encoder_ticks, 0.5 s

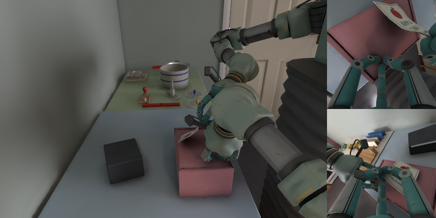R joints 68 41 -98 136 18 -62 -116, 456 2 195, 62 66 -42, 8 -59 -81, 0, tips 0 -7 146, 8 4 144, -6 5 146. L joints 48 34 -55 114 -137 98 -53, 431 55 114, 1 -50 -87, 2 -87 50, 11, tips 0 14 146, 11 -6 146, -12 -6 146. Torso joints 416. Base. Camera 553 559 509, 4 -90 -44, -100 -2 -5
2824,2510,931,3592,2253,1343,724,0,0,-7,146,8,4,144,-6,5,146,2594,2439,1419,3349,489,3166,1443,11,0,14,146,11,-6,146,-12,-6,146,416,0,0,2048

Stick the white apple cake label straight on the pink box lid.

2858,2510,936,3593,2291,1346,722,0,0,-5,145,8,4,145,-3,2,144,2591,2438,1418,3346,487,3164,1441,15,0,14,147,13,-8,147,-13,-10,147,416,0,0,2048
